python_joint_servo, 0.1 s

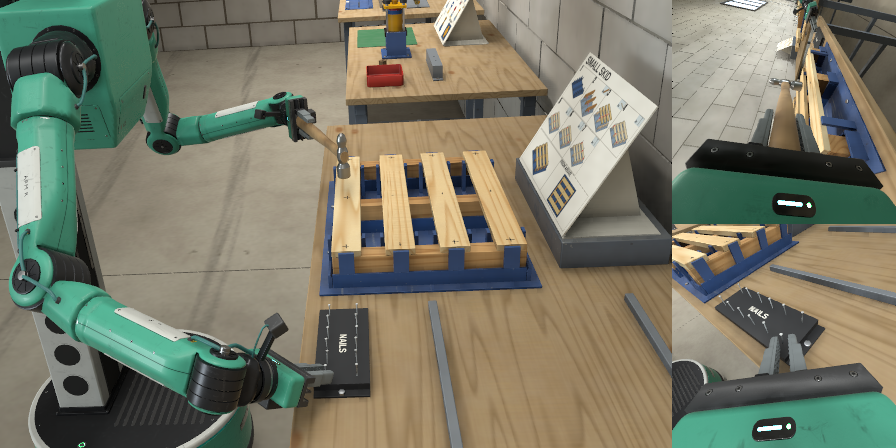R joints 7 46 16 59 -77 77 -89, 558 -620 31, 63 63 -47, 71 -71 0, 14. L joints -4 27 -1 111 110 -57 16, 508 183 166, 39 -92 3, 2 -2 -100, 32. Torso joints 644. Base. Camera 647 -1528 749, -5 89 -45, 100 2 -6
right.servo_j([0.122, 0.801, 0.286, 1.036, -1.340, 1.339, -1.546])
right.gripper.move(0.014)
left.servo_j([-0.067, 0.470, -0.014, 1.935, 1.927, -1.003, 0.272])
left.gripper.move(0.032)
torso.move(0.644)
base.move(0.000, 0.000, 0.000)

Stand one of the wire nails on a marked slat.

right.servo_j([0.126, 0.798, 0.282, 1.037, -1.343, 1.335, -1.543])
left.servo_j([-0.069, 0.455, -0.007, 1.927, 1.949, -1.010, 0.250])
left.gripper.move(0.000)
